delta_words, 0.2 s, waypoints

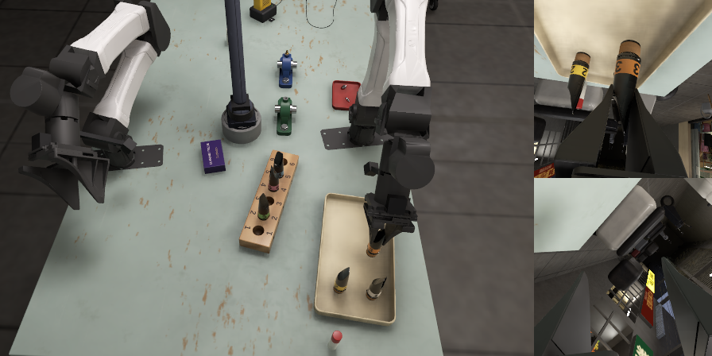R -330 634 411, 12 43 -89, 81 -56 -16, 75. L 215 688 363, -9 79 -61, 99 1 -13, 20. Camera 771, 1 81 59, 100 -1 0

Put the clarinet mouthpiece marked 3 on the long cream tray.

R right 0 L right 1 down 5 close 2
